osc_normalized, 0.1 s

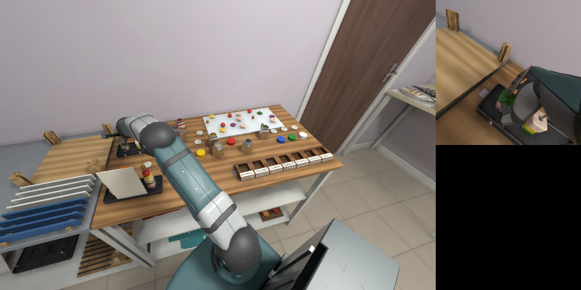R 818 72 902, 11 29 -95, 95 -32 2, 21, tips 17 20 107, 18 69 108, 6 44 66. Base. Head -42 44. Camera 1 118 1521, 54 -48 -69, -67 -74 0

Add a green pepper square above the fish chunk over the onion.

[0.000, 0.000, 0.000, 0.000, 0.000, 0.000, 0.38, 0.000, 0.000, 0.000, -0.003, 0.010, 0.000, 0.000, 0.000, 0.019, 0.000, 0.000, 0.000, 0.000, 0.000]
